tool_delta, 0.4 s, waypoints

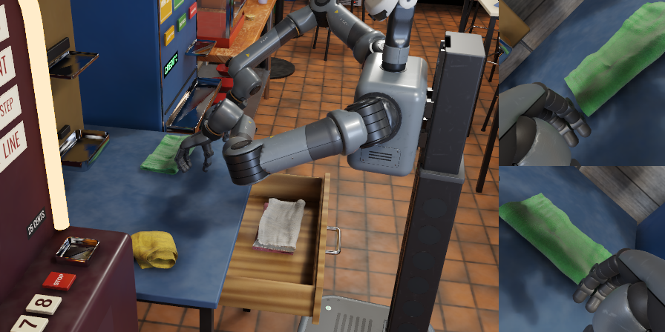R -79 885 1799, 3 100 0, -99 3 15, 38, tips 17 20 124, 26 74 125, 6 74 125, -15 74 121. L -131 891 1608, 3 100 -2, 95 -3 -30, 38, tips 17 -19 124, 26 -74 125, 6 -74 125, -15 -74 121. Base. Camera 1705, 2 48 88, 100 -3 0

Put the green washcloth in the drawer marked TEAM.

R453586500495501498499t500500500i500500500m500500500r500500500 L530412498507499498499t500500500i500500500m500500500r500500500 B500500500
